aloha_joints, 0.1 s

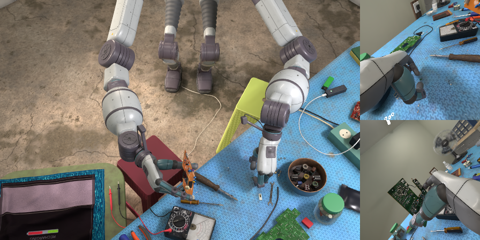R joints 109 11 -44 42 132 -29 -5, 1138 40 166, 12 99 -5, 97 -10 20, 69, tips 21 -5 154, 21 119 155, 8 49 133. L joints 105 33 -43 72 46 -76 37, 1022 270 15, -1 -19 -98, -98 -18 5, 12, tips 24 -36 133, 26 -82 135, 9 -54 92. Torso joints 168. Camera 1746 44 1397, -56 -3 -83, -6 100 0
[1.830, 0.585, -0.758, 1.264, 0.803, -1.321, 0.651, 0.10, 0.024, -0.036, 0.133, 0.026, -0.082, 0.135, 0.009, -0.054, 0.092, 1.904, 0.197, -0.772, 0.725, 2.296, -0.506, -0.090, 0.58, 0.021, -0.005, 0.154, 0.021, 0.119, 0.155, 0.008, 0.049, 0.133, 0.168]

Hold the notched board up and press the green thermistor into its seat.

[1.772, 0.612, -0.688, 1.274, 0.920, -1.226, 0.637, 0.10, 0.024, -0.036, 0.133, 0.026, -0.082, 0.135, 0.009, -0.054, 0.092, 1.903, 0.197, -0.771, 0.724, 2.296, -0.506, -0.091, 0.45, 0.022, 0.028, 0.156, 0.023, 0.086, 0.157, 0.007, 0.049, 0.132, 0.169]
